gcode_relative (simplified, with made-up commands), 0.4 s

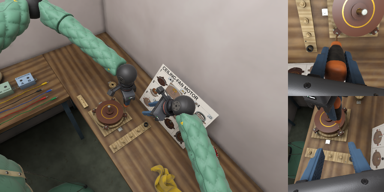R 690 49 1102, -22 62 -76, 94 35 1, 46. L 655 179 1036, 0 0 -100, 24 97 0, 29. Base. Camera 370 -218 1801, 41 40 -82, 79 -60 10

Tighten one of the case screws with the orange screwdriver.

T2 G91 G1 X1.7 Y-0.3 Z-0.2 A0.0 B0.1 C47.0 S19.1
